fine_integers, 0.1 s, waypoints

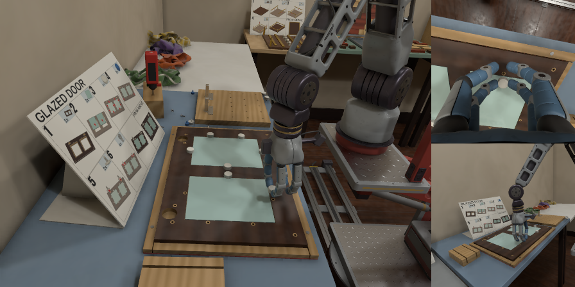R 620 289 882, -6 -1 -100, -20 98 0, 12, tips 19 -14 147, 18 14 146, -18 15 147, -18 -16 147. Base. Camera 800 875 1356, -3 -85 -53, -100 0 5
61985,28906,88249,3070,-30603,109,1213,1861,-1417,14682,1842,1395,14621,-1842,1542,14677,-1842,-1608,14705,0,0,0

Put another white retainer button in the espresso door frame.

61951,28828,88292,3196,-30656,92,1211,1861,-1475,14689,1842,1424,14631,-1842,315,14209,-1842,-204,14104,0,39,1
